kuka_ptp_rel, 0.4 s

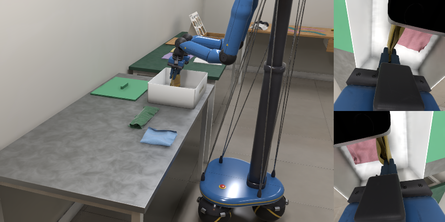R joints -24 5 95 -1 -87 -66, 479 -43 944, 20 8 -98, 98 -1 20, 3. L joints -20 3 97 0 -87 -69, 478 70 945, 21 -7 -98, -98 -3 -20, 10. Torso joints 842. Base. Camera -132 2152 1612, 27 -88 -38, -95 -31 4

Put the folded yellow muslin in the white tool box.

R: PTP_REL {A1 -0.67, A2 -0.98, A3 -2.73, A4 0.95, A5 0.39, A6 0.32}
R: GRIP(0.0)
L: PTP_REL {A1 -0.56, A2 -0.96, A3 -2.95, A4 0.85, A5 0.31, A6 0.36}
L: GRIP(5.4)
